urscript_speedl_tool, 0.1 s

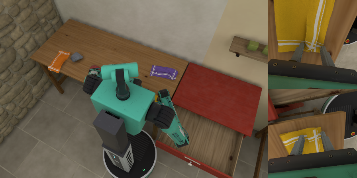R 186 1561 772, 0 100 -1, -46 0 -89, 45. L -21 1564 874, 1 100 0, -46 0 -89, 45. Base. Camera 2385, -3 85 52, 100 4 0

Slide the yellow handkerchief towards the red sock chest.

speedl(in_tool([0.000, 0.052, -0.002, -0.03, -0.01, -0.01]), a=5) # right
rq_move(151) # right
speedl(in_tool([0.002, 0.053, -0.003, 0.00, 0.00, 0.00]), a=5) # left
rq_move(152) # left
set_base([0.000, 0.000, 0.00])
